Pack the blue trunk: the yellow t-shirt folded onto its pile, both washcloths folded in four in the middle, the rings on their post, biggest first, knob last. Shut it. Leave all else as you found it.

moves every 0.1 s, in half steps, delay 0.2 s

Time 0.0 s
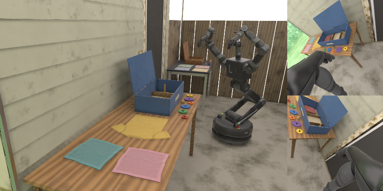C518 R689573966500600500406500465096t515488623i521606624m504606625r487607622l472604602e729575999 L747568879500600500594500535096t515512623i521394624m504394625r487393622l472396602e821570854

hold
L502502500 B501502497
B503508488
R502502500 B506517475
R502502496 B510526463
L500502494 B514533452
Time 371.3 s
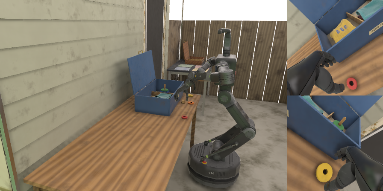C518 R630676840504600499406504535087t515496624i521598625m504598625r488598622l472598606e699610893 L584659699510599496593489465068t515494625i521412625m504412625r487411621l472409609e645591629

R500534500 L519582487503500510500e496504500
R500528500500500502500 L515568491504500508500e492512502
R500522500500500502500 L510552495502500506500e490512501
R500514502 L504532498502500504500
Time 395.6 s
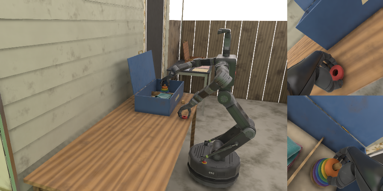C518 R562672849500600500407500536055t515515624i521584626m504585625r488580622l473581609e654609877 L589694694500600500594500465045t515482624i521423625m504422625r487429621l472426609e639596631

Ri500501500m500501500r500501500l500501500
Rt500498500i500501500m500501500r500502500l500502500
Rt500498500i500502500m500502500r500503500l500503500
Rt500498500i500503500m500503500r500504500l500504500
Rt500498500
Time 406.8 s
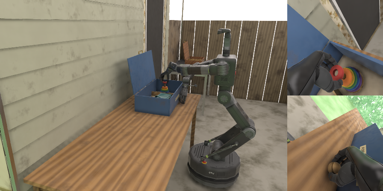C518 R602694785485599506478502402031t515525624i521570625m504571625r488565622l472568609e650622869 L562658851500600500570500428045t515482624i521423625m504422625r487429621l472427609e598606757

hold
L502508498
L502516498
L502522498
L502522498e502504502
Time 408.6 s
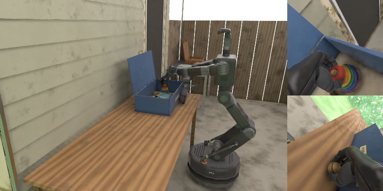C518 R602694784485599506478502402031t515525624i521570625m504571625r488565622l472568609e650622869 L562668851500600500570500428045t515482624i521423625m504422625r487429621l472427609e600611758

Lt500501500i500498500m500499500r500498500l500498500
Lt500502500i500498500m500498500r500497500l500497500
Lt500502500i500498500m500497500r500497500l500497500
Lt500502500i500498500
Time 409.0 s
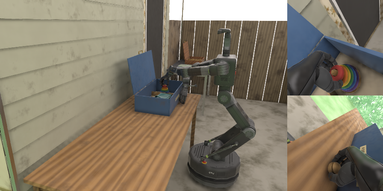C518 R602694784485599506478502402031t515525624i521570625m504571625r488565622l472568609e650622869 L562668851500600500570500429048t515484624i521422625m504421625r487428621l472426609e600611758

Lt500502500m500499500r500495500l500495500
Lt500503500i500498500r500493500l501495500
Lt500504500i500497500m500498500r500492500l500493500
Lt500503500r500494500l500495500
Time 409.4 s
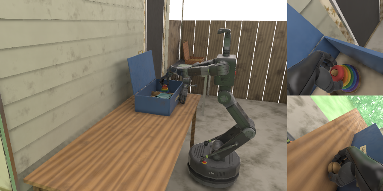C518 R602694784485599506478502402031t515525624i521570625m504571625r488565622l472568609e650622869 L562668851500600500570500429052t515486624i521420625m504418625r487425621l472422609e600611758

Ll500496500
L502498498l500498500
Ri499491498m501495499 L502488498
L502476496
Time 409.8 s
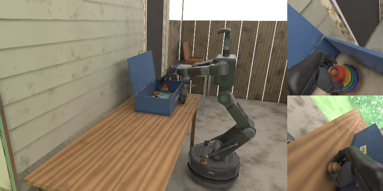C518 R602694784485599506478502402031t515525624i521570625m504571625r488565622l472568609e650622869 L562668851500600500570500429058t515490624i521417625m504417625r487417621l473415609e600611758

L502458496
L502444494
L503432490502498502500
Rt500512497m500496498 L503426484504496502500e476460474
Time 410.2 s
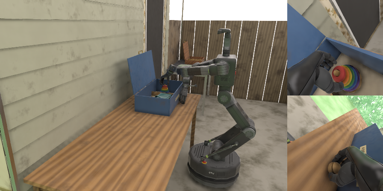C518 R602694784485599506478502402031t515525624i521570625m504571625r488565622l472568609e650622869 L562664851500600500570500428058t515490624i521417625m504417625r487416621l473414609e598609757

L504426470506492504500
L503428458506490506500
Rt501513497m501495499 L501432448506490506500
Rt501515497i499490498 L497430446506492506500
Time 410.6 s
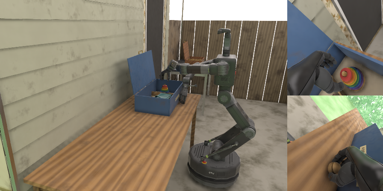C518 R602694784485599506478502402031t515524624i521570625m504571625r488565622l472568609e650622869 L562650848498600502572503430058t515490624i521417625m504417625r487416621l473414609e594602752

L491432445507492510500
Rt502515497 L487432447511490515500e476466440
Rt502514497 L487436447513490517500
Rt502513497i500491498 L485436447513490517500
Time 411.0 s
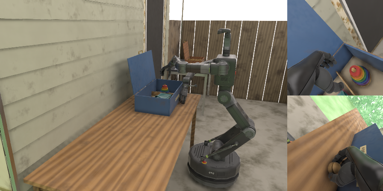C518 R602694784485599506478502402031t514524624i520570625m505571625r488565622l472568609e650622869 L561636838492599506576510435058t515490624i521417625m504417625r487416621l473414609e587596740

Rt501512498i500492498m500496499 L483436445513490519500
Rt501511498 L481438445513490519500
Ri500493498 L481440445513490519500
Rt501510498m500497499 L481440447513490519500e493476445
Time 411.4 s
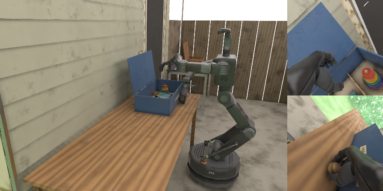C518 R602694784485599506478502402031t515524624i521570625m505570625r488565622l472568609e650622869 L557623828480597514578525442058t515490624i521417625m504417625r487416621l473414609e583591728

L483440449513492519500
L483440451511492519500t500498500i500501500r500501500l500501500
L481440453511490519500t500499500m500501500
Rt502511498 L479440457511490521500m500501500l500501500
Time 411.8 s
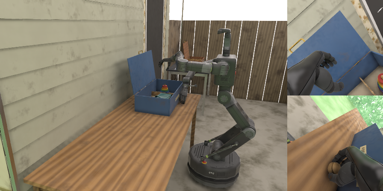C518 R602694784485599506478502402032t515524624i521570625m505570625r488565622l472568609e650622869 L553611818466592521577540450058t515490624i521417625m504417625r487416621l473414609e582587717

L474438460511490523500t500495500i500502500m500502500r500501500l500501500
L468442464511490523500t501500500i499500500m500501500r500502500l500501500e502484468
L462442468511488523500t500495500i500503500m500501500l500501500e504484474
L456442471511488523500t500501500i500501500l500501500e501486480
